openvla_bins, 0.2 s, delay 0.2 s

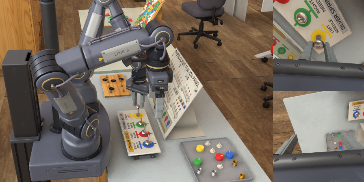R 57 38 1103, -2 87 49, -12 -49 87, 110. L 9 61 1704, -2 87 49, -85 -27 46, 29. Base. Camera 1839, 1 -87 -49

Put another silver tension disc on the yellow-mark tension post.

128 128 128 128 128 128 255 127 131 130 128 128 128 49 128 128 128
